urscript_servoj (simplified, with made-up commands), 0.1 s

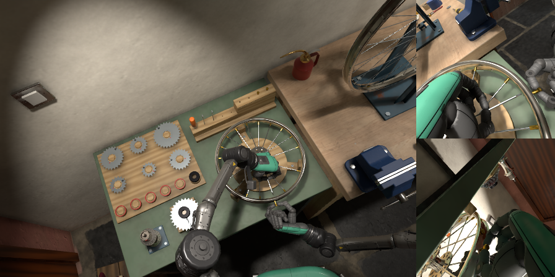R joints 58 25 -114 91 -87 -52 47, 454 91 76, 94 25 22, -25 97 -2, 0, tips 18 35 106, 19 55 107, 7 45 64, -10 42 58, -22 41 52. L joints 93 28 -117 61 -36 58 114, 537 100 90, -20 0 -98, -16 99 3, 0, tips 18 -39 106, 20 -52 108, 6 -44 64, -10 -42 58, -22 -41 52. Torso joints 330. Base. Camera 245 224 1181, 40 6 -91, -11 -99 -11
right: servoj([1.0155, 0.4372, -1.9874, 1.5818, -1.5177, -0.9113, 0.8235])
right: rq_move(255)
right: set_thumb([0.018, 0.035, 0.106])
right: set_index([0.019, 0.055, 0.107])
right: set_middle([0.007, 0.045, 0.064])
right: set_ring([-0.010, 0.042, 0.058])
right: set_little([-0.022, 0.041, 0.052])
left: servoj([1.6256, 0.4836, -2.0367, 1.0584, -0.6230, 1.0112, 1.9874])
left: rq_move(255)
left: set_thumb([0.018, -0.039, 0.106])
left: set_index([0.020, -0.052, 0.108])
left: set_middle([0.006, -0.044, 0.064])
left: set_ring([-0.010, -0.042, 0.058])
left: set_little([-0.022, -0.041, 0.052])
set_torso([0.330])
set_base([0.000, 0.000, 0.0000])

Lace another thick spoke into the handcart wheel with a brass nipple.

right: servoj([1.0151, 0.4378, -1.9873, 1.5837, -1.5172, -0.9112, 0.8214])
right: rq_move(254)
right: set_thumb([0.018, 0.038, 0.104])
right: set_index([0.020, 0.052, 0.106])
right: set_ring([-0.010, 0.041, 0.058])
right: set_little([-0.021, 0.040, 0.052])
left: servoj([1.6433, 0.5126, -2.0498, 1.1272, -0.6508, 0.9481, 1.9951])
left: set_thumb([0.018, -0.042, 0.105])
left: set_index([0.020, -0.049, 0.106])
left: set_ring([-0.011, -0.042, 0.058])
left: set_little([-0.021, -0.041, 0.052])
